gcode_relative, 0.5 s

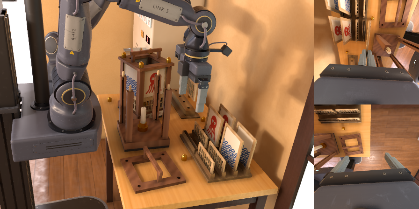R 380 -387 364, 0 0 -100, 0 -100 0, 110. L 513 -89 310, 1 0 -100, -100 7 -1, 5. Base. Camera -10 -1144 756, 32 84 -44, 94 -32 6

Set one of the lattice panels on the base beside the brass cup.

T2 G91 G1 X-87.4 Y40.4 Z75.3 A-0.1 B-0.2 C0.5 S0.0
